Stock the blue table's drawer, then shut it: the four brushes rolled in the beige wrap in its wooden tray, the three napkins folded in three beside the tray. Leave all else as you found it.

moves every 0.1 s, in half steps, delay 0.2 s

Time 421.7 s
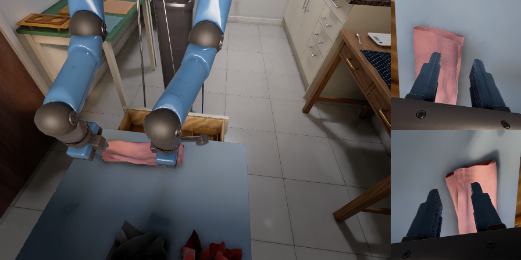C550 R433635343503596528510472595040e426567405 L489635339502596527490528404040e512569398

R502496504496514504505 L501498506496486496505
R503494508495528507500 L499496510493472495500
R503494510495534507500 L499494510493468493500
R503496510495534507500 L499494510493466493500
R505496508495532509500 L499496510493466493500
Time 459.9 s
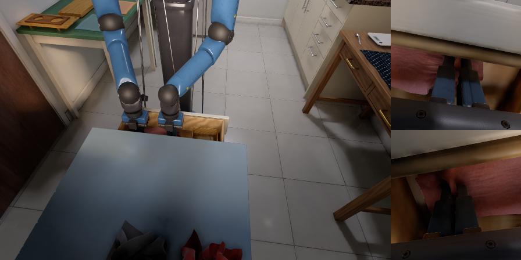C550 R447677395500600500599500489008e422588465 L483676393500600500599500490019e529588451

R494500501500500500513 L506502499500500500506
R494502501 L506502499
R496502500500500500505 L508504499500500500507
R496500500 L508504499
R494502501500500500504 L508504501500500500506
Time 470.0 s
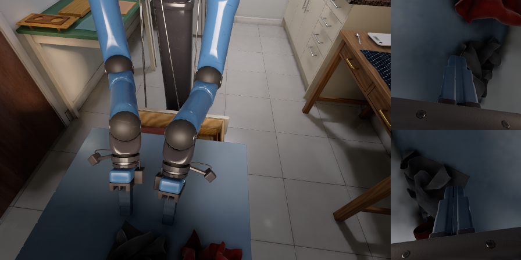C550 R461638297499575433501567575000e438604412 L489638291487574434486433427000e517609406

hold
hold
R500502498 L500502498
hold
hold
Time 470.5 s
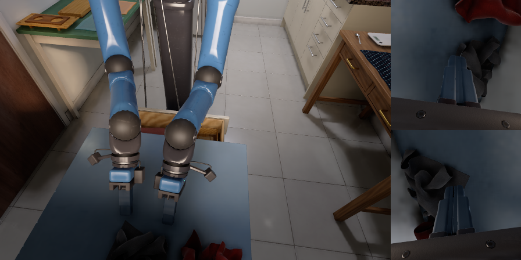C550 R461638297499575433501567575000e438604412 L489638292487574434486433427000e517609406

hold
R503506492500504500500
R508512483500506500500
R510514479500508500500
R508512479500508500500
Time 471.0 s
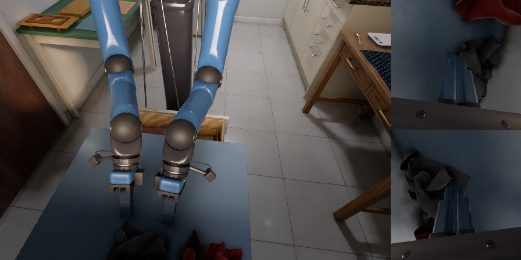C550 R462640295497575433503567574000e439603410 L489638292487574434486433427000e517609406

R508512481498508500500
R506512483498506500500
R506512485500504500500
R502512486
R501512488
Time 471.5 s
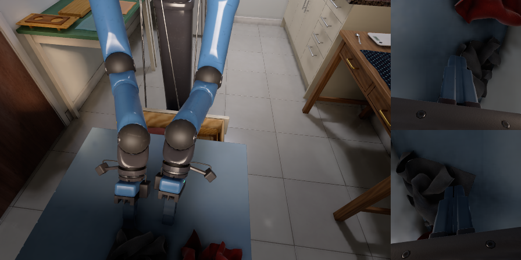C550 R464643290493574433507567574000e442597405 L489638292487574434486433427000e517609406

R499512490
R499506494
R500500498
hold
hold
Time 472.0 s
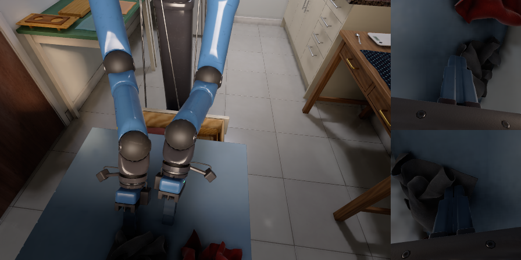C550 R464646287493574433508567574000e443595402 L489638292487574434486433427000e517609406

R500502500
R500504500 L500500500
R500506500
hold
R500508502
hold
R496508504
R489508509
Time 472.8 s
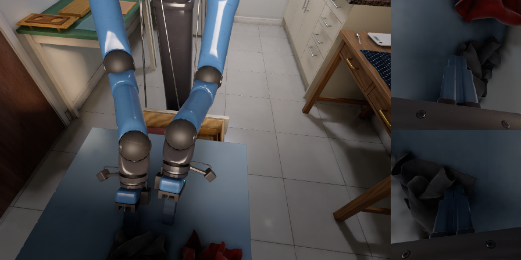C550 R464646287493574433508568573000e443595402 L489638292487574434486433427000e517609406

R480508516
R470508523
R465508526
R463508526
R465508526
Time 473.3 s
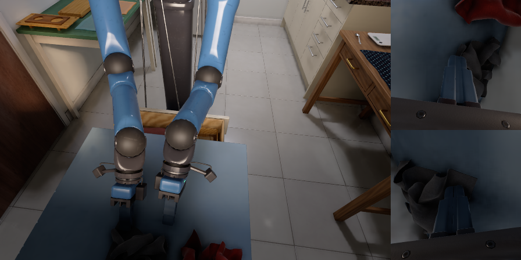C550 R459646292493574433507568573000e439601407 L489638292487574434486433427000e517609406

R465508526
R465508526
R465508528
R465508528
R463508526
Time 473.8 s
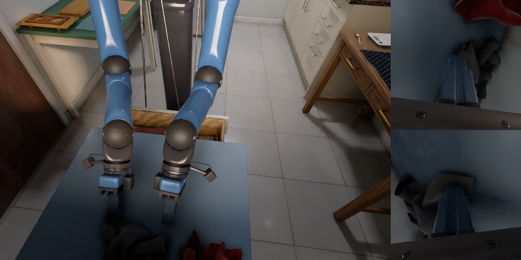C550 R450646298493574433507568573000e434607415 L489638292487574434486433427000e517609406

R465508526
R465508526
R467508528
R473508531
R477508531
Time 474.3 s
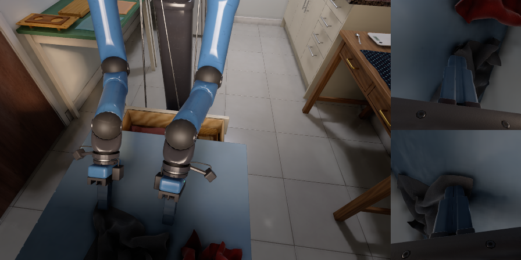C550 R441646305493574433507568573000e430612422 L489638292487574434486433427000e517609406

R477508531
R477508531
R477508533
R477508533
R477508531
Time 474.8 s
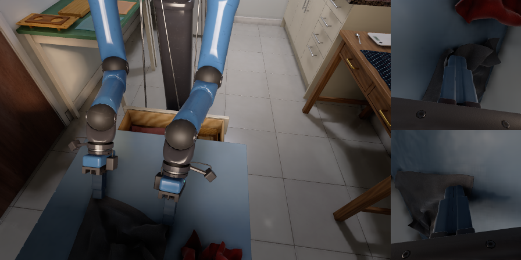C550 R435646313493574433507568573000e427615430 L489638292487574434486433427000e517609406

R477508531
R477508533
R477508533
R477508531
R483508524
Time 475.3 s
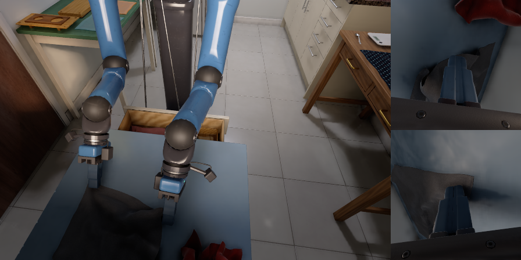C550 R429646322493573433507568573000e425618438 L489638292487574434486433427000e517609406

R491508513
hold
hold
L498498518500504500500
L496494537500506500500
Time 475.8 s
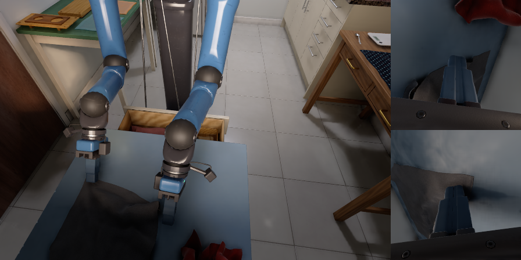C550 R428646324493574433507568573000e424619441 L489638292487574434486433427000e517609406

L495492543500506500500
L494492541500508500500
L492494539502508500500
L490498535502508500500
L483506528500508500500
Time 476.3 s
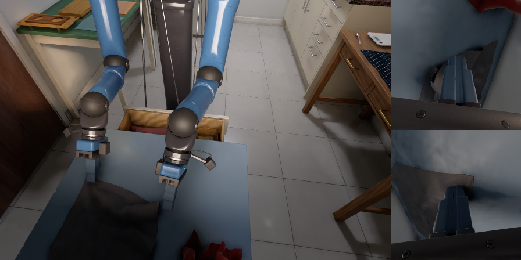C550 R428646324493574433507568573000e424619441 L487636303483574435481433428000e519613415

L474514523500510500500
L470518517500512500500
L470520515500514500500
L469522513500512500500
L471520507500510500500
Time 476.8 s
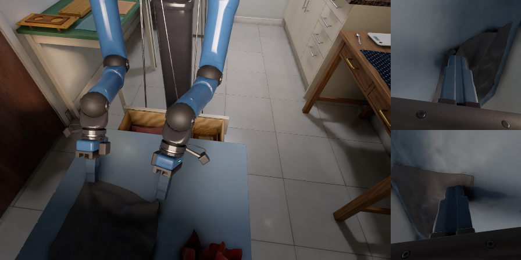C550 R428646324493574433507568573000e424619441 L481640309476574438473433431000e519615419

L475518495500508500500
L480516484
L483516476
L485514475
L490508483
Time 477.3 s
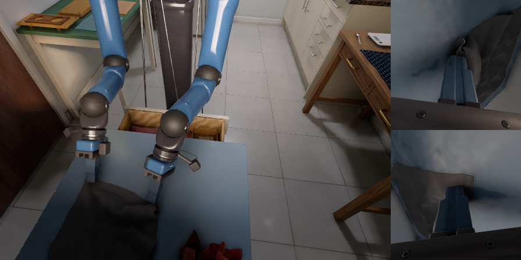C550 R428646324493574433507568573000e424619441 L475645307473574439470433432000e517614417

hold
hold
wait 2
L500502500
L500506500
L500508500
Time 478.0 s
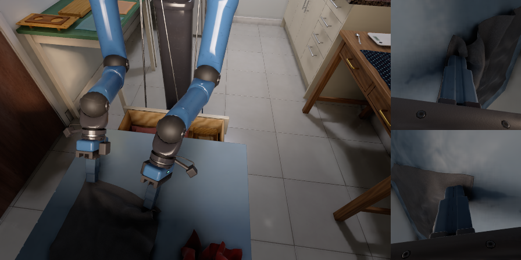C550 R428646324493574433507568573000e424619441 L473646305473574439470433432000e516613415

L500510500
L500512500
L500512500502498500500
L503510506502494500500
L505510511502490500500
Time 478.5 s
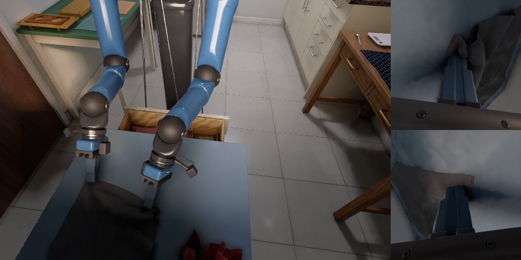C550 R428646324493574433507568573000e424619441 L473646305473574438470432433000e516613415

L506510521504488500500
L507510531504488500500
L508512535502486500500
L508510535502486500500
L508512537504488498500
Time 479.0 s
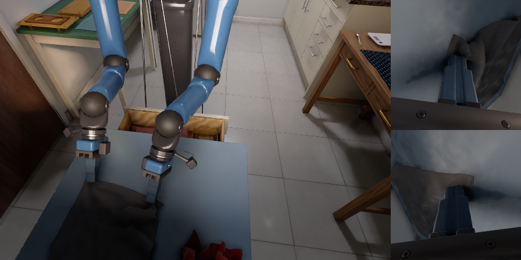C550 R428646324493574433507568573000e424619441 L475646311479573435478432430000e517616421

L508512535504488498500
L508510535504486500500
L508510533504486500500
L506512521502492500500
hold
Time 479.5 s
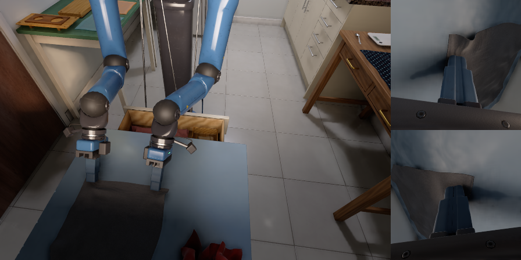C550 R428646324493574433507568573000e424619441 L477646320488574434487432427000e518618429

hold
hold
R498500500 L502502502504496500500
R498490500 L502494502506492499500
R500484498502500500500 L502486500504490500500
R500484496 L504482496502492498500
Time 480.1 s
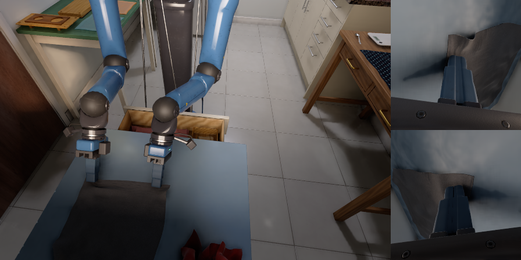C550 R428645324493574433507567574000e424619441 L477646321489574434489433427000e518618429

R499488494502500500500 L505486491502494498500
R499494492 L506494485502498500500
R499502490 L508504481
R499508490 L508510481
R499518492 L506516485
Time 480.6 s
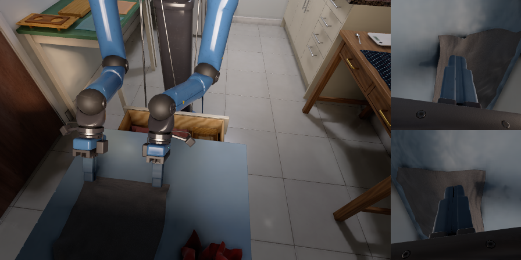C550 R427643322493575434508566575000e424618438 L479643318493576435492435425000e517617426

R500524496 L503522490
R500516498 L502514496
L500508500
hold
hold
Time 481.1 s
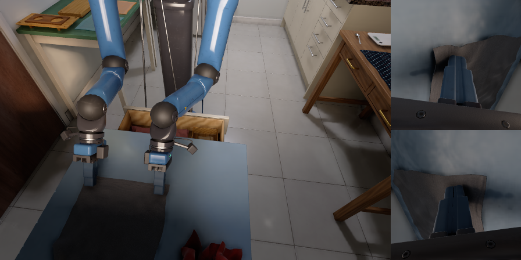C550 R427646321493575434508567574000e424618437 L480646315493575434492434425000e517617424

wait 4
R498506502 L500508502
R499506508 L501508508
R502506516 L504508516
R505506530 L505508530
R508506539 L508508539
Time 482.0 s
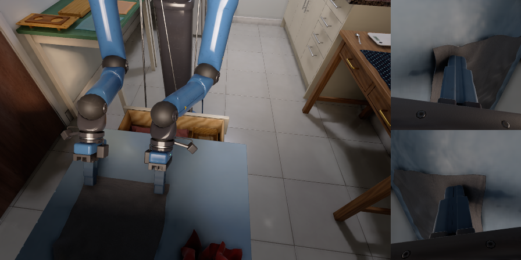C550 R427646322493574434507567574000e424618439 L480646316493575434492434425000e517617426

R511508543 L509508543
R511506543 L511508545
R511508543 L511508543
R511508543 L511508543
R509508543 L509508543
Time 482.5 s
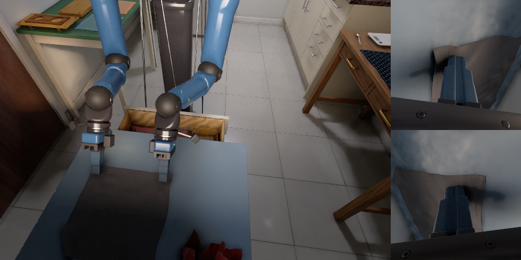C550 R430646334493574433507567574000e424621449 L482646328493575434492434426000e521620435

R509508543 L509508543
R511506543 L511508543
R511508543 L511508543
R511508543 L511508543
R509506543 L511508543
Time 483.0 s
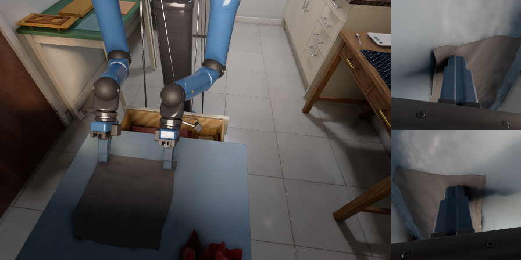C550 R433646345493574433507567574000e423622459 L485646339493575434492434426000e526621445

R509506543 L509508543
R511506541 L509508543
R511506541 L511508545
R509506543 L511508545
R511506543 L511508543
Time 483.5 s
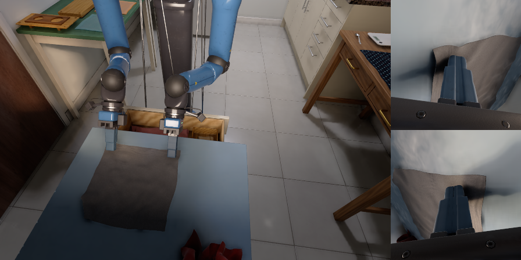C550 R435646355493574433507567574000e421621469 L487646350493575434492434426000e531622454

R511506543 L511508543
R509506543 L511508543
R509506543 L511508543
R509506543 L509508543
R505506542 L507508542
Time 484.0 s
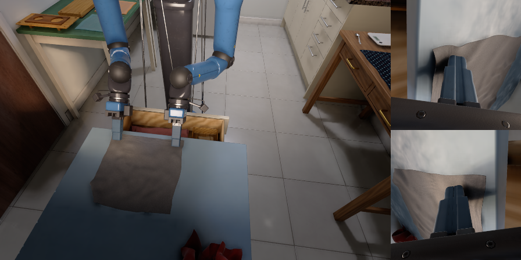C550 R437646366493574433507567574000e417620479 L490646361493575434492434426000e538620463

R504506532 L504508534
R502506522 L503508524
R501506512 L502508514
R501506506
hold
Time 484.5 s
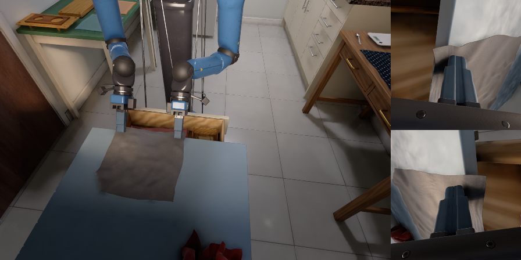C550 R438646374493574433507567574000e413618485 L491646368493575434492434426000e542619468

hold
R498496504500500498500 L503498506500500500500
R499486508498500498500 L503488510498500500500
R501480512496500500500 L503480512496500502500
R502482516494500501540 L504480516494500503540
R500486522488502499500 L504484522486500502500
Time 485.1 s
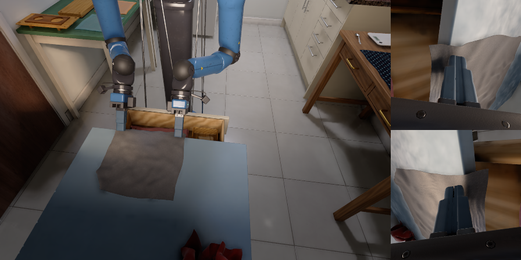C550 R438643375493573432508568573000e412618487 L491644370493574433492432427000e544619470

R499490528482502502500 L505490530480500502500
R500494532478500502500 L506496534478500502500
R502500532476498503534 L508502533478500502523
R501512528480498502500 L505510530480500502500
R501520524484500502500 L505518524484500502500
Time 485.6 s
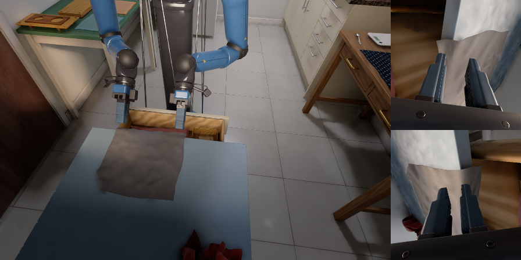C550 R438641383492561421507579560038e401612497 L493642377492561421494421439044e557614476

R500526522486500502500 L504526520486500502500
R500526520488500501500 L504528518488500501500
R499516512 L503516512492500501500
R500506504498500500500
L500500500
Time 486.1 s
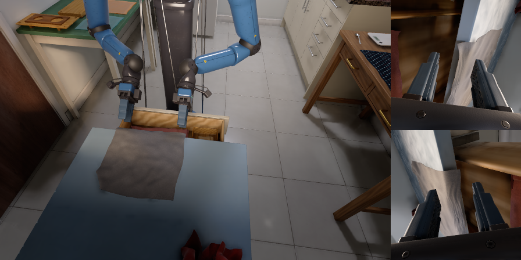C550 R438647388491551414505586551043e391608499 L494647383491551414495414449044e567610474

hold
R500502496 L500500498
R496506486 L498504486
R495512474 L497506474
R495516468 L496508468
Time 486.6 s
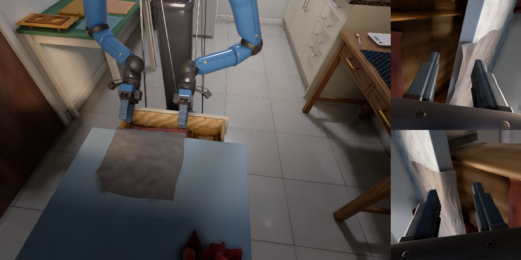C550 R438647388491551414505586550043e393609499 L494647382491551414495414450044e566611475

R493516469498500500500 L496508468
R495510472 L497504470
R497502474 L497500474
R497498474 L497500476
R498500478 L498500478
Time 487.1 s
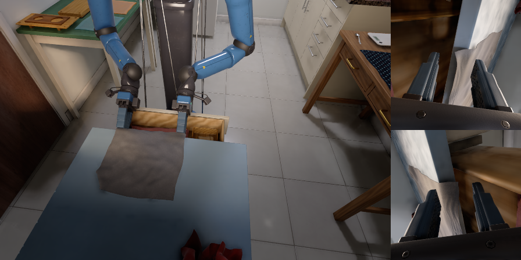C550 R437651380491550414505587550043e402612498 L493649374491551414495414450044e558613476

R498500486
R500500496500500500494 L500498496500500500494
R501496506 L500498504
R501494512 L501496508
R501494510 L501496508
